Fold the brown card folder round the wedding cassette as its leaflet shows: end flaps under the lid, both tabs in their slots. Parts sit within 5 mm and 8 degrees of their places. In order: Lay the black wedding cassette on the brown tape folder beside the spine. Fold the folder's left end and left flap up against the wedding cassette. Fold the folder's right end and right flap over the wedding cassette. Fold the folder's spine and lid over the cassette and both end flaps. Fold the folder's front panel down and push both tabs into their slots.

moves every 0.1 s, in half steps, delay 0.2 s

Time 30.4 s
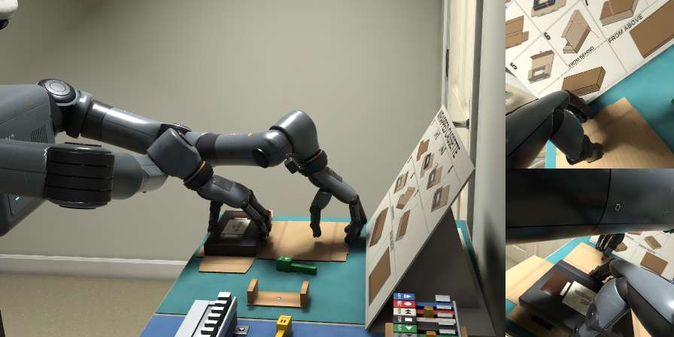C517 R489628578507597521598497480096t517489622i529605624m506605625r482605621e436568486 L535630566484599502402484511048t517485624i526423625m506417625r485422621e453597629

R498534499 L493496504500498500500m500514497
L493486504499500498500i500503499m500516497
L493478504499500496500m500518496
L491472505500498494500i500504499m500519496
L489470505500498492500i500501500m500521495
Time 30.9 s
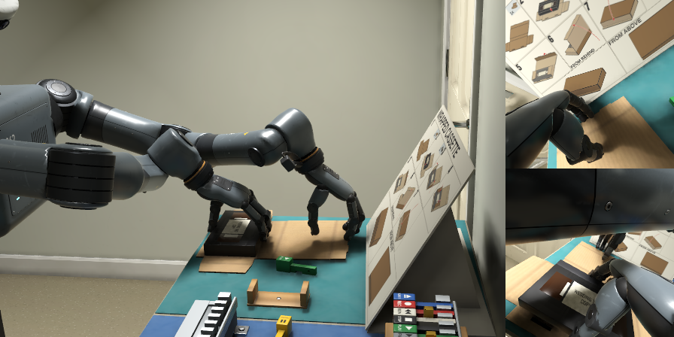C517 R489628578507597521598497480096t517488622i529605624m506604625r482604621e436568486 L534629567486599501402486511050t517485624i527420625m506415626r485422621e452598631

L485468507500498492500m500522494
L485470507500498494500m500523494
L483472505500498494500i500499500m500524493e498498521
L481478506500498494500m500524493
L481480506499498496500m500525493
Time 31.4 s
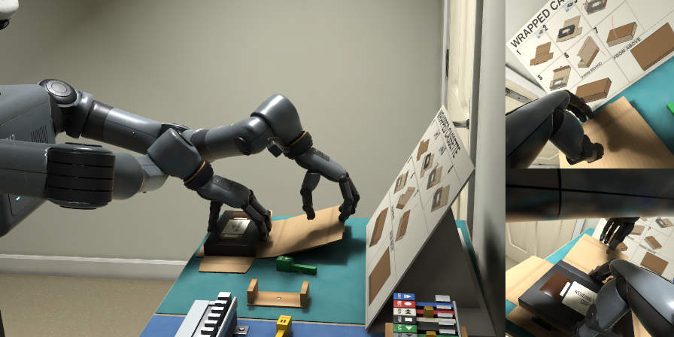C517 R489628578507597521598497480096t517488622i529605624m506604625r482604621e436568486 L532619567497600500401497511048t517485624i526423624m506416625r485422621e452598635

L481484506499498496500m500525492
L481488506499498496500m500526492
L483492505499498498500i500498501m500526492
Li500497501m500527492
Lm500527491
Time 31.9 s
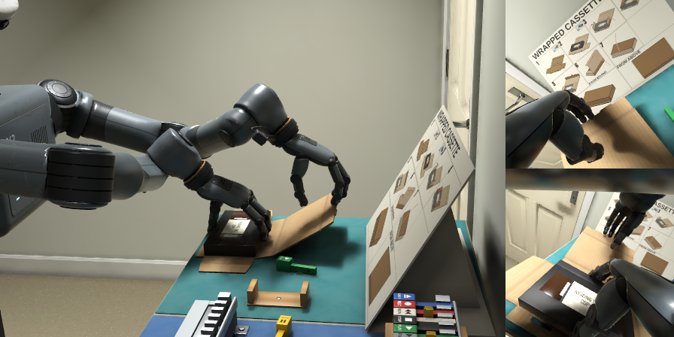C517 R489628578507597521598497480096t517488622i529605624m506604625r482604621e436568486 L528611568506600499401506511047t517485624i526424624m506418625r485422621e451599640

L497512503i500495501
Li501494501m500526491
Li501493501m500526491
Li501492501m500527491
L497510503501498504500i501491500m500527490
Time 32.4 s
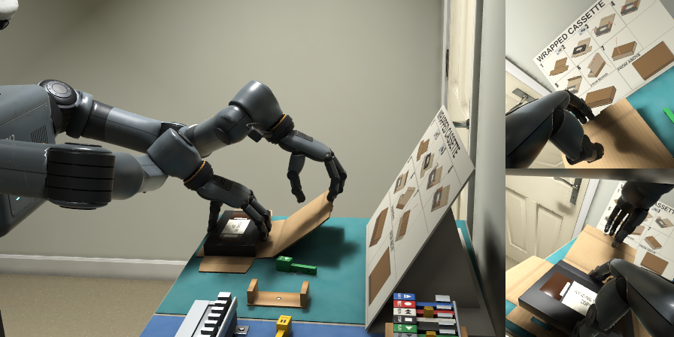C517 R489628578507597521598497480096t517488622i529605624m506604625r482604621e436568486 L527610568507600499401507511045t517485624i526426625m506420625r485422621e451599640

L499502502501498502500
R498532499 L506486505499500498500i500498500m500499501
L507480523498510492500i500503500m500484507
L504484549496522487500i500504500m500479507
R498532501 L496498585495534483500i500503500m500485504
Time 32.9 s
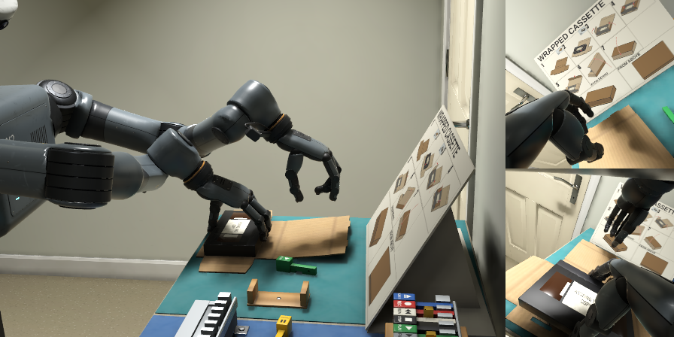C517 R489628578507597521598497480096t517488622i529605624m506604625r482604621e436568486 L527610569507600499401507511036t517484624i527418625m506446616r485422621e451599641

L487512604494542481500
L479520604492546481500
L472520594490548482500
L462522576488548483500e408502597
L452524563485548486500
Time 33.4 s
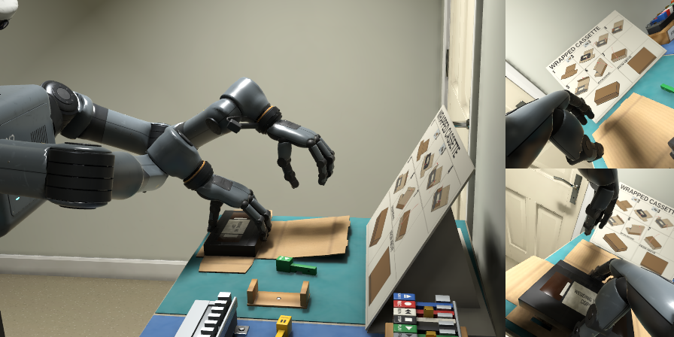C517 R489628578507598521598497480096t517488622i529605624m506604625r482604621e436568486 L524608589521597489412524541045t517484624i526422625m506423624r485422621e437605665

L448524555485546486500
L449526553483546486500
L454538554484544488500
L460548554484540488500
L473554544487528491500
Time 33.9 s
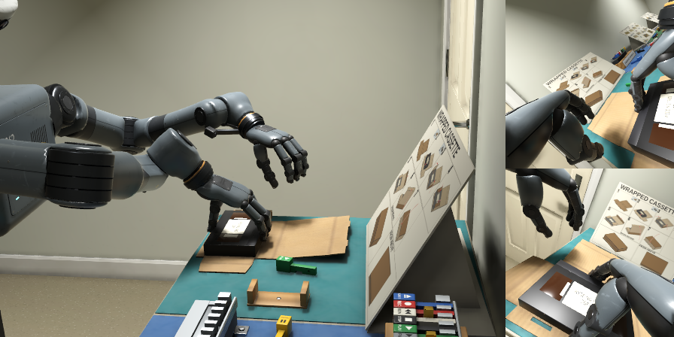C517 R489628578507597521598497480096t517488622i529605624m506604625r482604621e436568486 L511613606527590466442543569045t517484624i526422625m506423624r485422621e413603686

L486552531491518497500
L497536518494510500500
hold
L504506501501500502500
hold
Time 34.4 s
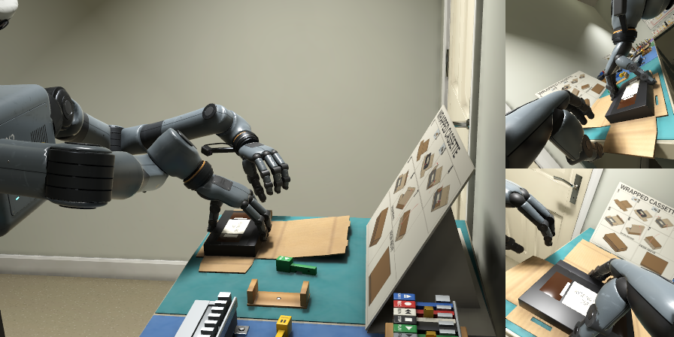C517 R489628578507597521598497480096t517488622i529605624m506604625r482604621e436568486 L503624615525584451463555575045t517484624i526422625m506423624r485422621e402610687

hold
hold
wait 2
L509506502
hold
hold
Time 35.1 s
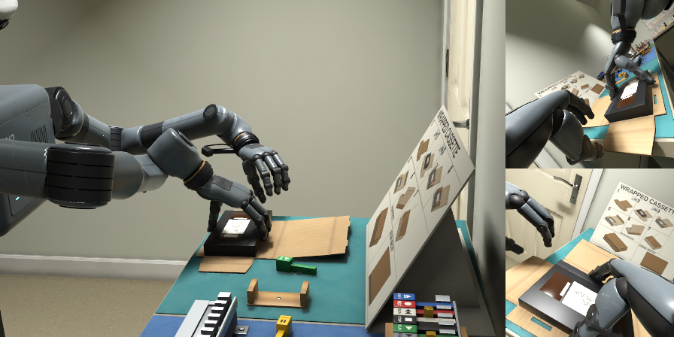C517 R489628578507597521598497480096t517488622i529605624m506604625r482604621e436568486 L503624615525584451462555575045t517484624i526422625m506423624r485422621e402610687

hold
L502520506495502497500
L499538511490502495500
L498546509486504496500
L499544502486508496500
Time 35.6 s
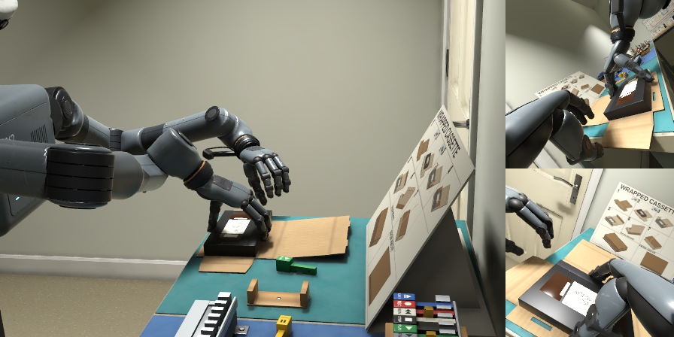C517 R489628578507597521598497480096t517488622i529605624m506604625r482604621e436568486 L503627616526582449464557574045t517484624i526422625m506423624r485422621e402611686

L499536490491506497500
L500522479
L499508477
L500496479502500501500
L502488487503498503500
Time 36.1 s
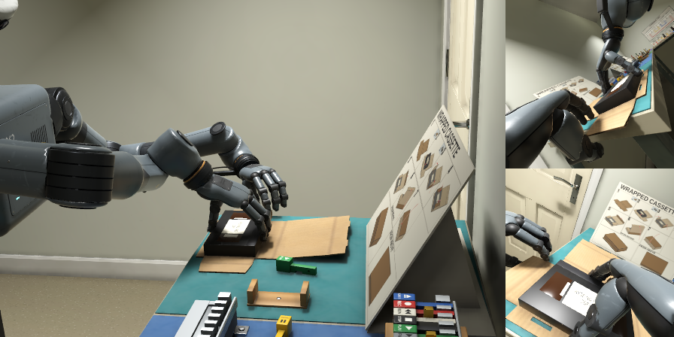C517 R489628578507598521598497480096t517488622i529605624m506604625r482604621e436568486 L502634613527577442468564570045t517484624i526422625m506423624r485422621e399619681

L504484493505496503500
L505484496
L503484495505500503500
L505484494506498505500t500499500
L503484491507496504500
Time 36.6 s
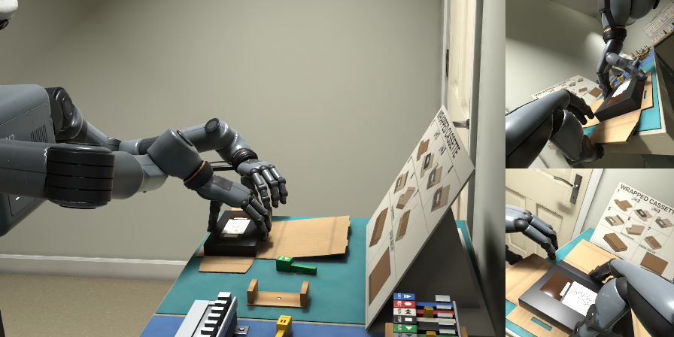C517 R489628578507598521598497480096t517488622i529605624m506604625r482604621e436568486 L502631611527579445466561571046t517485624i526422625m506423624r485422621e400617683

L504484486507496504500
L504484484507496504500t500498500
L505484482507494504500t501497500
L504484480507494504500t501496500e516472512
L506486477507496504500
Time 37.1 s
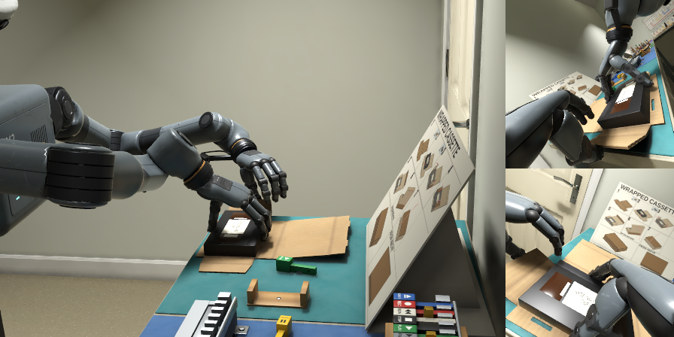C517 R489628578507598521598497480096t517488622i529605624m506604625r482604621e436568486 L502626608525584452462555575048t516487624i526422625m506423624r485422621e403612686

L506484473505496503500t502495500
L505486474
L502486472
L503488470498496501500t501495499
L503492468
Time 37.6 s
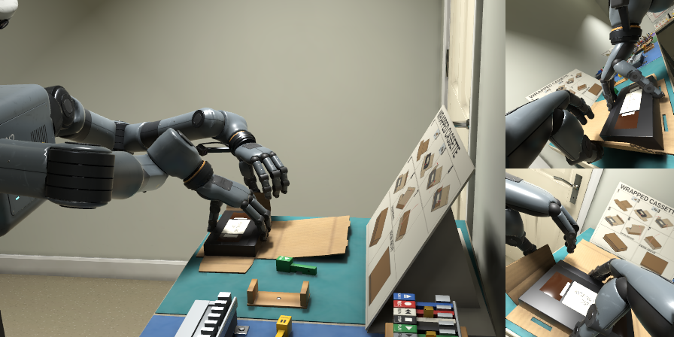C517 R489628578507598521598497480096t517488622i529605624m506604625r482604621e436568486 L502621602525587457458550576046t516485624i526422625m506423624r485422621e407607687

R499526498 L504498472500496500500
R499520498 L503504476501494502500
R498518499 L502510479t501497500
L500514479500496500500
L501520483
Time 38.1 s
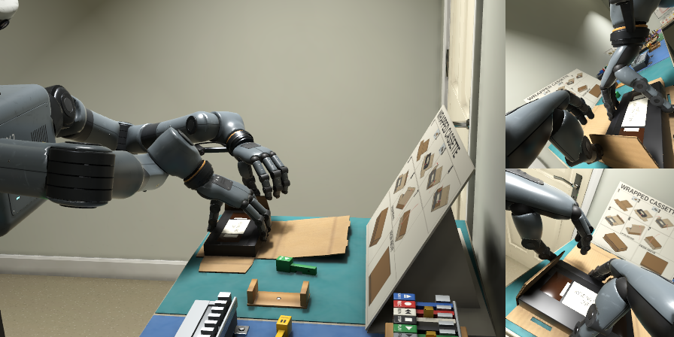C517 R489628578507598521598497480096t517488622i529605624m506604625r482605621e436568486 L502619595526587458455550574047t516486623i526422625m506423624r485422621e409607686

L502524485t504493500
L503526489t506492501
R499520502 L501526489t508491501
Lt509490501
L502520491t510490500
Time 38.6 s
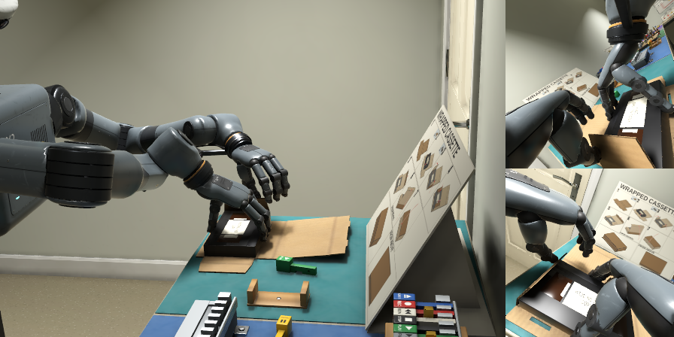C517 R489628578507598520598497480096t515489622i529605624m506605625r482605621e436568486 L501620593528587460454549574049t511488623i526422625m506423624r485422621e410608685

Lt511490500
Lt512490500
L502518493t513489500
L502512501t513489500
L505504509t513489500
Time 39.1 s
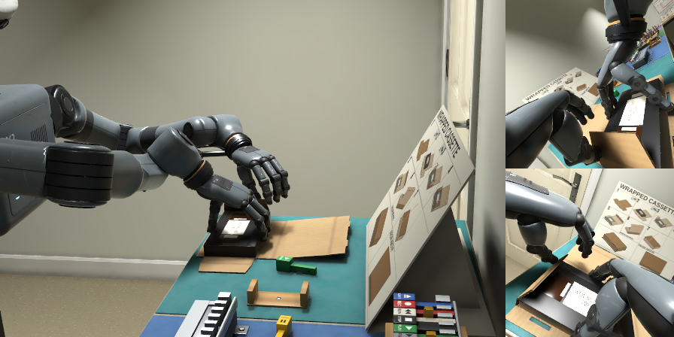C517 R489628578507598520598497480096t515489622i529605624m506605625r482605621e436568486 L501621594528587460454549574047t513486623i526422625m506423624r485422621e410608685

R499520504 L505496509t512490500
R500520506 L502488508t510492499
L499482504t508492499
R500520506 L498486501t505493499
L500496494
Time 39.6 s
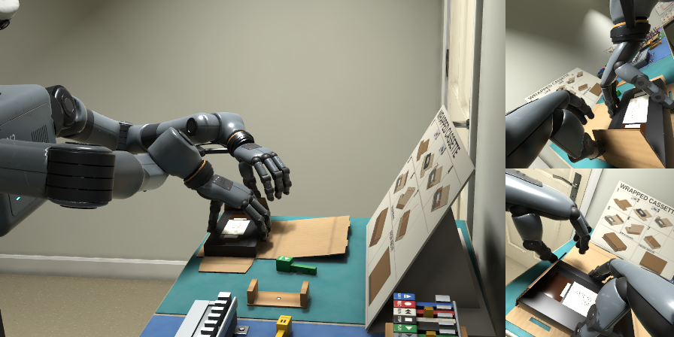C517 R489628578507598520598497480096t515488622i529605624m506604625r482605621e436568486 L502619596527587458455550574043t522482624i526422625m506423624r485422621e409607686

L500502485t501496499
L499508482t500497499
L498512480t499497499
L501516483t499496499
L502518485
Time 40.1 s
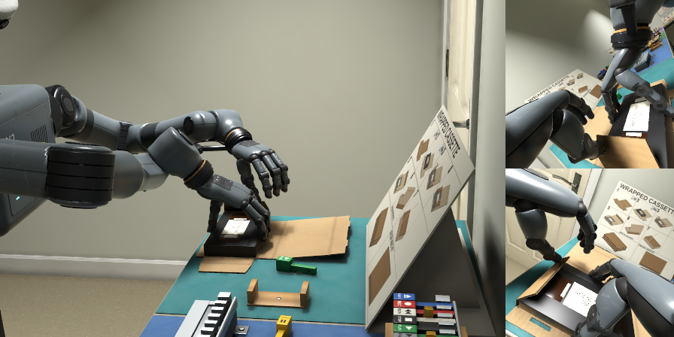C517 R489628578507598520598497479096t515488622i529605624m506604625r482605621e436568486 L501617593527587459454549574044t521483624i526422625m506423624r485422621e410606686

R499520504 L502520491t499497500
L503522497t499499500
L504522501t499501500
L505520503t499502500
L504516505t498503501
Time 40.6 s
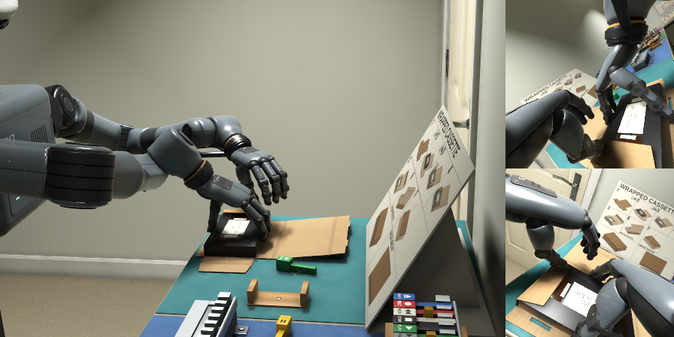C517 R489628578507598520598497479096t515488622i529605624m506605625r482605621e436568486 L501620591527587458454550574040t519479623i526422625m506423624r485422621e411608684

L504514505t498505501
Lt497506501
Lt497508501
Lt496509501
Lt496510501
R500520506t501521504i500491502m500494501r500496501 Lt496511501
R500516506t500507502i500497501m500498500r500499500 Lt496512500
R500510506t500499500i500501500m500501500r500501500 Lt496513500
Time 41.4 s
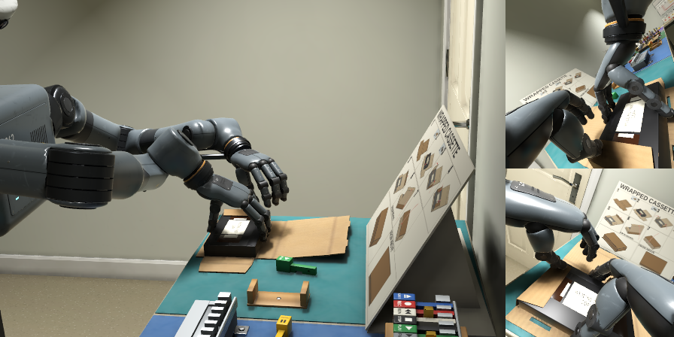C517 R489628578507598521598497480096t515488622i529605624m506605625r482605621e436568486 L501621591527587458454550573040t518479623i526422625m506423624r485422621e410609684

R500504506t500499499i500501500m500501500r500501500 Lt496513500
R499498504t500499499i500502499m500502500r500502500 Lt496514500
R501492504t500498498i500502499m500502499r500502500 Lt495514500
R501486502t500496498i500503498m500503498r500503499 Lt495515500
R502478501t500498499m500503499e499482498
R502472499i500502499e499476502 Lt495516500
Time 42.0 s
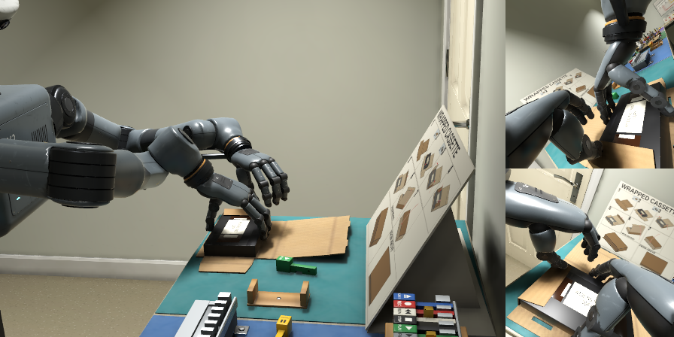C517 R488627579506598520598498480096t515486621i529607623m506607624r482608620e436567487 L501621591527586458454550573042t518481623i526422625m506423624r485422621e410609684

R502468501t501499500i500502499m500502499r500502499 Lt495516501
R502468501i500501500
R504478501t502499500 Lt495517500
Rt501499500
hold
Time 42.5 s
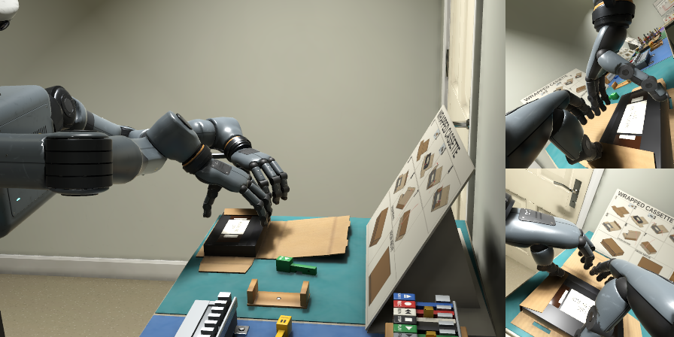C517 R488619579506598520598498480096t516484620i530611621m506611622r482611619e436563486 L501621591527586458454550573043t517482624i526422625m506423624r485422621e410609684

Lt496517499
hold
hold
R504504501 Lt497517500
hold
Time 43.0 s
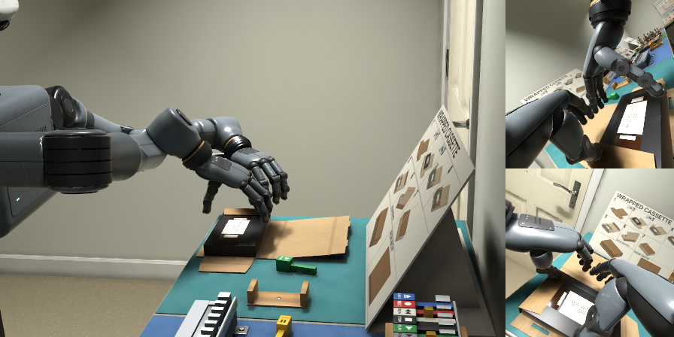C517 R488618579506598520598498480096t516483620i530611621m506611622r482611619e436562486 L501621590527586458454550573044t516483623i526422625m506423624r485422621e410609684

R504504501
Lt497517500
hold
Lt497518499
R503502497499498498500t500506503i499493503m500495502r501494502
R501500489498492494500t500511504i499487504m500489503r501488502
R501500477499484490500t500513503i499487503m500489502r501488502 Lt497518499
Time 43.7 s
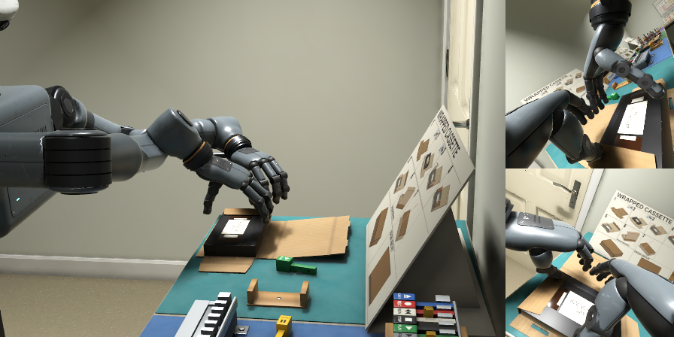C517 R489618578506598520598498480096t516483620i530611621m506611622r482611619e436562486 L501620590527586458454550573045t516484624i526422625m506423624r485422621e410609684

R500500465497476484500t500510502i499491501m500490501r501490501 Lt497518499
R500498458498472480500i499491500m500489500r501489500
R497498457498470480500t500501500i499489500m500488500r501488500
R497498457497470482500t500499500i499489500m500488500r501489500e451498442 L501520504503508503500t498517500
R499498456496470480500t500503500i499489500m500488500r501488500e448496445 L502522499511520507500t498516500
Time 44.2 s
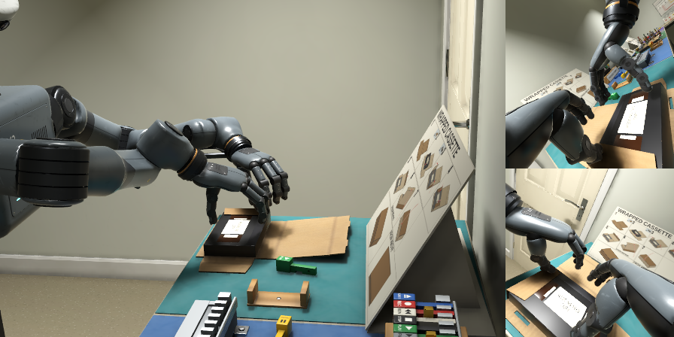C517 R489617570516597520599484500081t517497624i528593625m506595625r483593621e430563476 L501620591527586458454550573045t516484623i526422625m506423624r485422621e410609684

R499500456498470480500t500509500i499491500m500489500r501490500 L501522496517530509500
R499500456498470480500t500512500i500496500m500495500r500495500 L499524496519534509500t499515499
R501498454498470480500t500511500i500496500m500496500r500497500 L496522495517536509500
R501498456499470482500t500511500i500498500 L494522495517536507500
R499498456499470482500t500503500i500496500m500498500 L494522495518536505500t500514500
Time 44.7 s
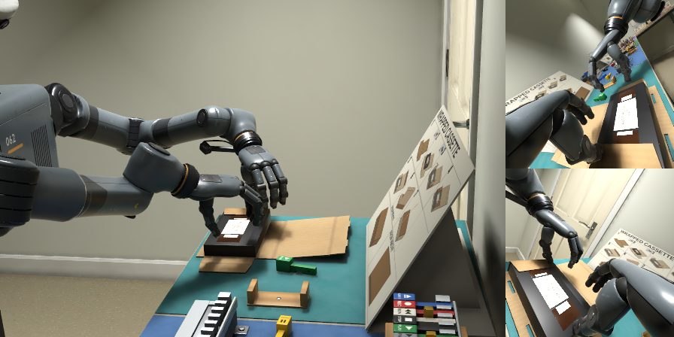C517 R488616558528593523590466527058t517506624i527580625m506580625r485579621e415563461 L500621589514592464469539587045t516484623i526422625m506423624r485422621e419604683

R499498456498470480500t501513499i499491499m500495499 L493524496518536505500t501511500
R501506454499472482500t500502500i500500499m500499500 L492524494518534505500t501510500
R499518454499476484500t500507500i500499500m500499500 L493524496520534502500t501508500
R498536459499484490500t499498500i500505500m500502500 L491524497520536502500t502506501
R498552465499492496500 L491524497517536501500t502504501
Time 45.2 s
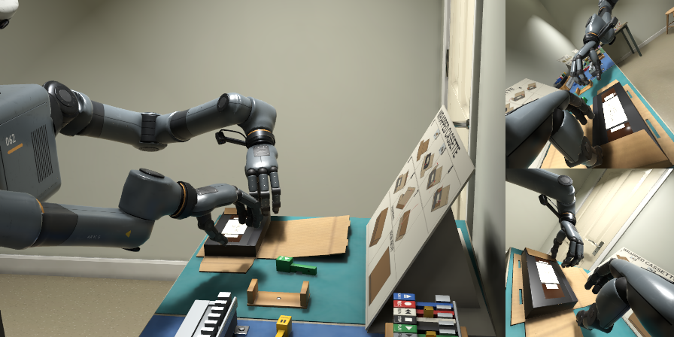C517 R488616547537588529574453549041t517517623i526573624m506576624r485578621e400566452 L498623588502597477495523597049t515488622i526422625m506423624r485422621e431599676

R499554477t500498500 L493526498516528499500t502502501
R500544492 L496526499516516499500t502501501
R502532499 L498528499516508499500t502499501
R504522501500500500500 L498528499516504499500t502498501
R504522501 L500528500513502500500t502497501
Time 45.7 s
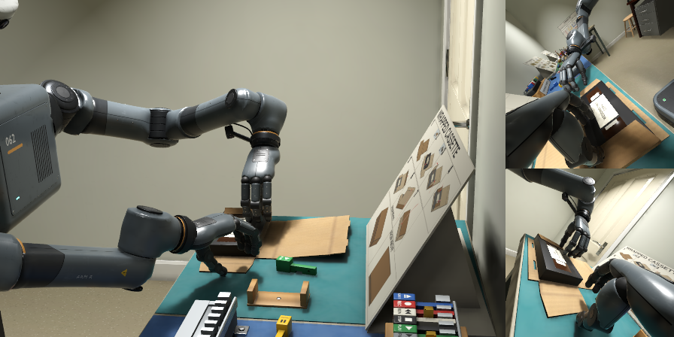C517 R487627539539587532567450555045t517516624i526577624m506577624r485578621e392577449 L496624587500600495520505598050t517489623i526422625m506423624r485422621e439595669

Rt500494501 L502524501504500501500t502496500
Rt499491501 Lt501496500
Rt499489501 Lt501495500i500499500
Rt499487501 Lt501495500
R511512507t499486501 L503528503t501495500
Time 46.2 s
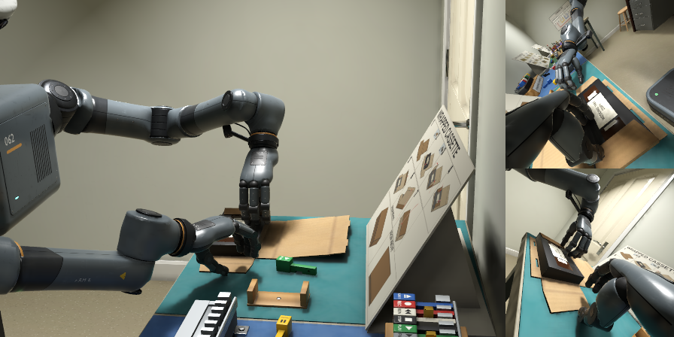C517 R486628539539587531567450555038t517523622i526577624m506577624r485578621e392579449 L496625586502600504522496598048t517487623i526423625m506423624r485422621e441594667

R516504518500498500500t499484501 L503534503t501494500
R518500524t499485501 L503536503
R516504525t501488501 Lt501493500
R511510522502500501500t502492501 Lt501492500i500499501
R509512516t503495501
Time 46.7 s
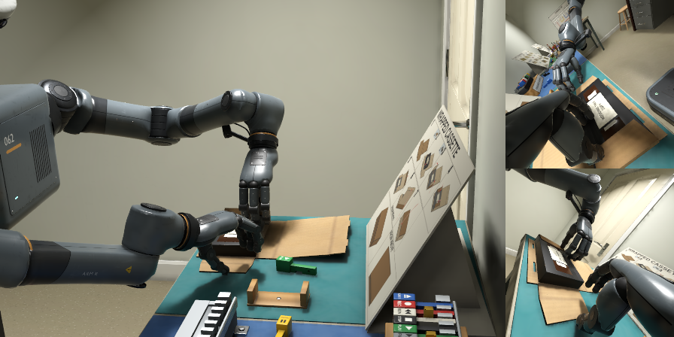C517 R488627541539587531566450556048t515513623i526577624m506578624r485578621e395577450 L496625586503600504522495598048t517487623i526423624m506423624r485422621e441594667

R508514512t504497501 Lt501491500
Rt505499501 L504538505
Rt506501501 Lt501491500
Rt506502501 Lt501490500
Rt507503501 Li500498501
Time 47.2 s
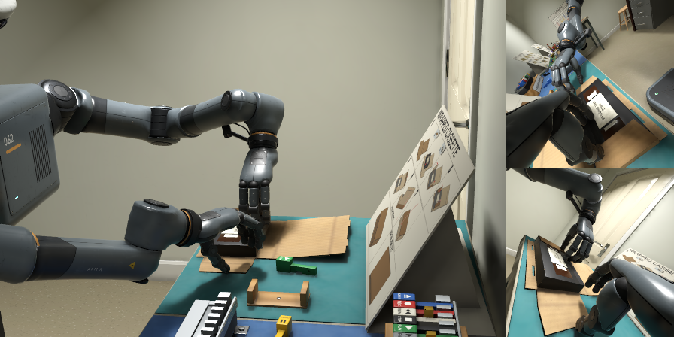C517 R488626544539587531566451556052t513509624i526577624m506578624r485578621e397577451 L496625586503600504522495598047t517487624i526423624m506423624r485422621e441594667

Rt507504500 L504538505t501489499
Rt508505500
Rt508506500
Rt508507500 Lt501491499
Rt509508500 Li500497501
R508512512t509509500
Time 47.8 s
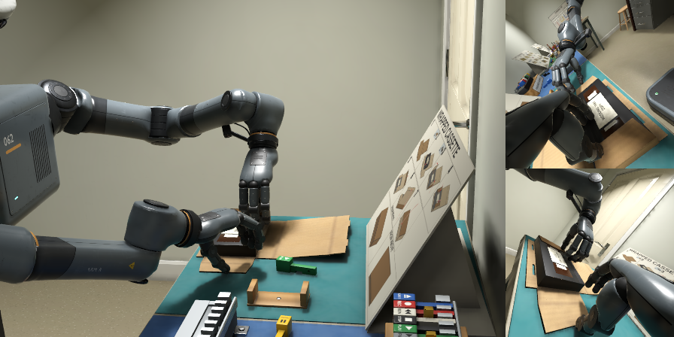C517 R488626543538587531566451556051t514510624i526577624m506578624r485578621e397576451 L496625586503600504522495598045t517484624i526423625m506423624r485422621e441594667

R507510515t509510500
R507508517
R507504517t509512500
R507500517t510513500
R507496515t510514499
R505494515t510516499 Li500496501
R505490515t510518499
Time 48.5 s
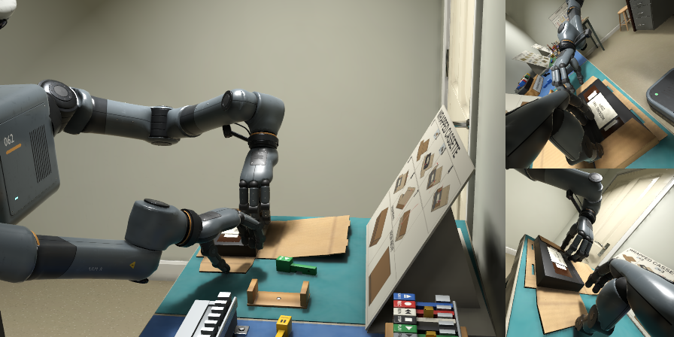C517 R489626543538587531566451557052t515509624i526577624m506578624r485578621e397576451 L496625586502600504522496598045t517484624i526423625m506423624r485422621e441594667

R505488515t510519498
R505490517t510521498
R506490519t510522498
R506492519t510523497
R506492521t511524497 Lt501492500
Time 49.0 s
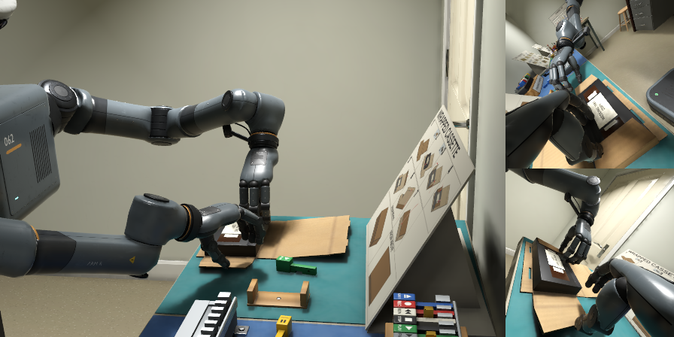C517 R489623543539587531566451557052t516509624i526577624m506578624r485578621e397574451 L496625586502600504522496598044t517484623i526423625m506423624r485422621e441594667

R507494523 Li500495500
R507494525t511524496
R508496527t511525496
R509500524
R511506509t504512497 Li500495501
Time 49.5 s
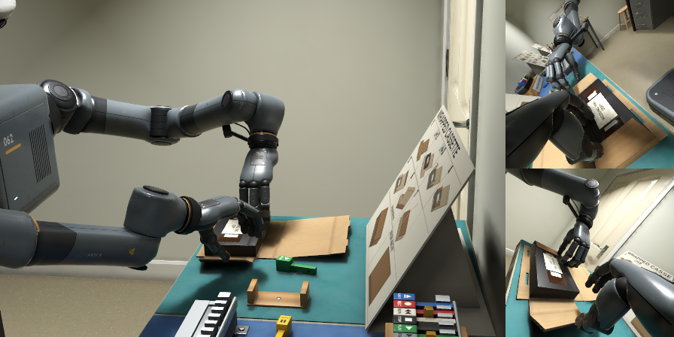C517 R488620544538587531566451557048t517514624i526577624m506578624r485578621e398571451 L496625586502600505522495598044t517484624i526423625m506423624r485422621e441594667

R506500492t501503499 Lt501494500
R501502477t500498501 L501538502t501496500
R499512469t498494502 L501538502i500498501
R501522468t493487503 Lt501497499
R503528474t492486502
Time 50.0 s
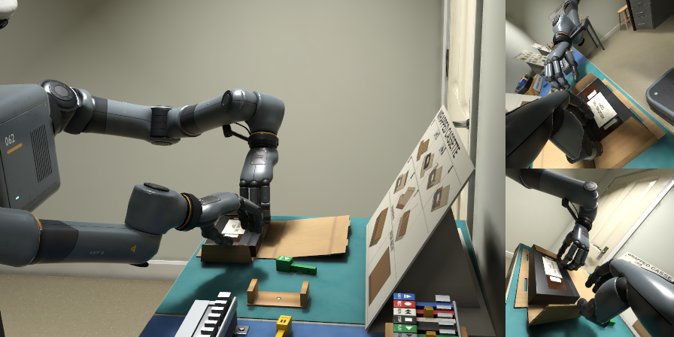C517 R489619546538587532566450556028t526533620i526577624m506578624r485578621e398572451 L496625586502600505521495598043t517481624i526421625m506423624r485422621e441594667

R504530486t493488501
R505530496 Lt501497500i500497500
R505524503
hold
L501538504
